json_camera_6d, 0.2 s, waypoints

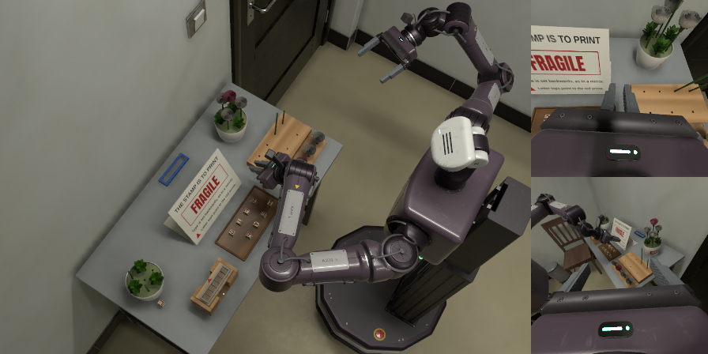R 319 -331 1726, -80 59 12, -48 -75 46, 110. L -30 -33 1818, -63 -15 76, 60 -71 35, 14. Base. Camera 2565, 3 -41 -91
{"right": {"position": [0.319, -0.331, 1.726], "rotation": [-0.362, -0.314, -0.878, -0.477, -0.747, 0.464], "gripper": 0.110}, "left": {"position": [-0.030, -0.033, 1.818], "rotation": [-0.493, -0.683, -0.539, 0.604, -0.715, 0.353], "gripper": 0.014}, "base": [0.000, 0.000, 0.000]}

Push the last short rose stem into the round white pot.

{"right": {"position": [0.319, -0.331, 1.726], "rotation": [-0.361, -0.314, -0.878, -0.477, -0.747, 0.463], "gripper": 0.110}, "left": {"position": [0.000, -0.073, 1.840], "rotation": [-0.479, -0.700, -0.530, 0.631, -0.694, 0.346], "gripper": 0.014}, "base": [0.000, 0.000, 0.000]}
